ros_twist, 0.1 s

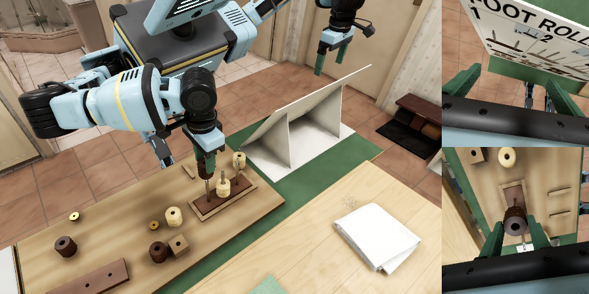R 522 -211 204, 0 0 -100, -100 9 0, 39. L 483 343 252, 0 0 -100, 0 -100 0, 110. Base. Camera 900 -457 702, -56 44 -71, 64 77 -2

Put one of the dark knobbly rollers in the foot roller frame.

right_twist: {linear: {x: 0.000, y: 0.007, z: -0.069}, angular: {x: 0.00, y: 0.00, z: 0.00}}
right_gripper: {position: 0.030}
left_twist: {linear: {x: 0.000, y: 0.000, z: 0.000}, angular: {x: 0.00, y: 0.00, z: 0.00}}
left_gripper: {position: 0.110}
cmd_vel: {linear: {x: 0.000, y: 0.000}, angular: {z: 0.00}}
